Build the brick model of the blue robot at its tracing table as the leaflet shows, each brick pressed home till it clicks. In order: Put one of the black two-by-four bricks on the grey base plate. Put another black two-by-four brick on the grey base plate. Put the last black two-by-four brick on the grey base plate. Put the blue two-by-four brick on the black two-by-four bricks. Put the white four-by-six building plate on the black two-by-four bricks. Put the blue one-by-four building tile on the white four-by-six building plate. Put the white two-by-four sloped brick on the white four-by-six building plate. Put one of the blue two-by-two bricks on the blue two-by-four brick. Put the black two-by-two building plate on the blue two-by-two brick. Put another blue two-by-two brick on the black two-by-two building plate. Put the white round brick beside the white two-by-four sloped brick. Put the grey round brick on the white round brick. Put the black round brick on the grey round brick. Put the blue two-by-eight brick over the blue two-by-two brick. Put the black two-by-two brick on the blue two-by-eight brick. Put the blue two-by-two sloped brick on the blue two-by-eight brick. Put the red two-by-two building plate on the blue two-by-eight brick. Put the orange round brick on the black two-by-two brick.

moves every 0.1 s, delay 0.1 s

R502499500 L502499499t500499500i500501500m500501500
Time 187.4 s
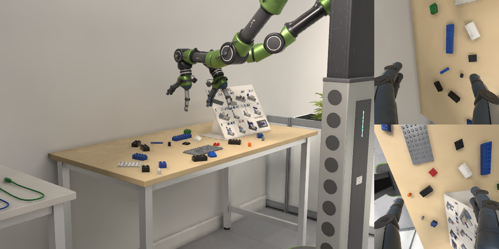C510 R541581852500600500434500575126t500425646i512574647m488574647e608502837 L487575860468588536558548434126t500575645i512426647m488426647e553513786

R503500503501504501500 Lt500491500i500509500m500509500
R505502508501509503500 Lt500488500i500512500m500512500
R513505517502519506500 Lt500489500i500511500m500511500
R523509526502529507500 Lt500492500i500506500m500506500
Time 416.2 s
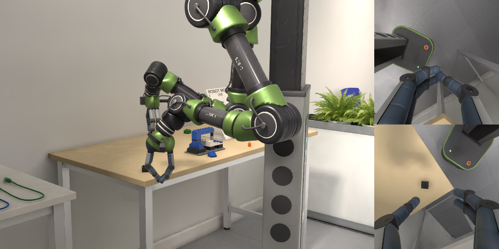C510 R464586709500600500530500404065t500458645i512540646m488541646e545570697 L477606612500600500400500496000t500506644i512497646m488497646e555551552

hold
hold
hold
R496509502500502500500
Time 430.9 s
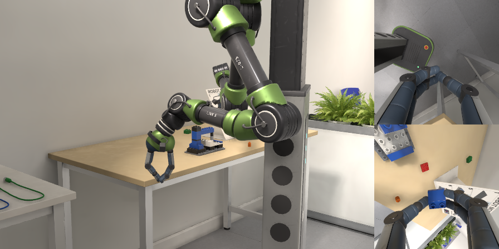C510 R547588838498575566454440566025t500479644i512521646m488522646e547564731 L477606613500600500400500496000t500506644i512497646m488497646e555551553

R492495510503536533500
R492496506500537534500
R492496501496537534500
R491496497492536533500
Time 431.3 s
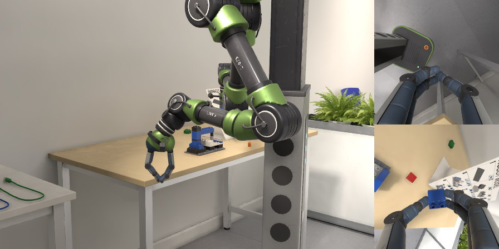C510 R545586842500570571505429570025t500479644i512521646m488522646e548563734 L477606613500600500400500496000t500506644i512497646m488497646e555551553

R490497492489535532500
R491498488486535531500
R491498483483535530500
R493498480480535528500
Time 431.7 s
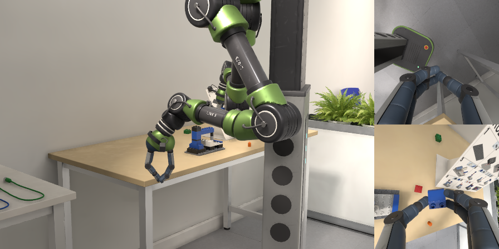C510 R542586841501577564553445565025t500479644i512521646m488522646e550562735 L477606613500600500400500496000t500506644i512497646m488497646e555551553

R494498475477535526500
R495499470475535523500
R497500465474535519500
R499502460472535515500
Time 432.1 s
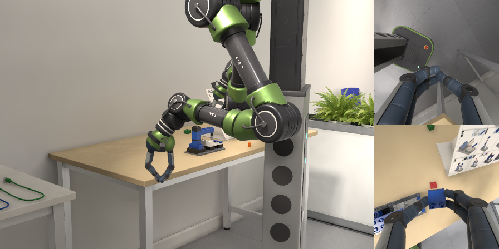C510 R540585834498589546586478546025t500479644i512521646m488522646e552562736 L477606613500600500400500496000t500506644i512497646m488497646e555551553

R500503456471536509500
R501505454471537505500
R498506458474539501500t500525489i500477491m500477491
R494506465478541499500
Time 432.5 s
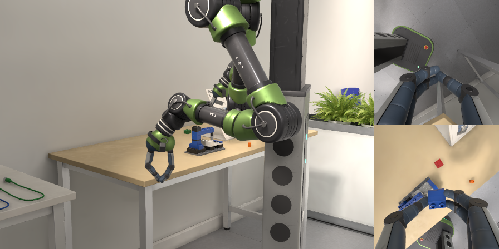C510 R540587821498598519599499514025t500479644i512521646m488522646e552563733 L477606613500600500400500496000t500506644i512497646m488497646e555551553

R488506480485545499500
R482506494492547499500
R475509504497548500500
R469513509499545500500
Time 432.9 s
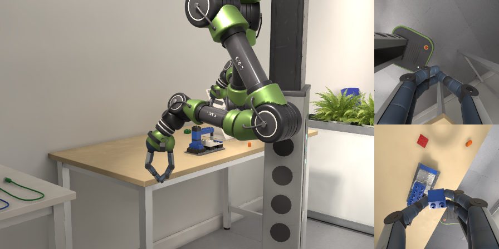C510 R537589813503600499595497469025t500479644i512521646m488522646e550565728 L477606613500600500400500496000t500506644i512497646m488497646e555551552

R469520509500534500500
R473525507501521500500
R482521504
R490513501501504500500
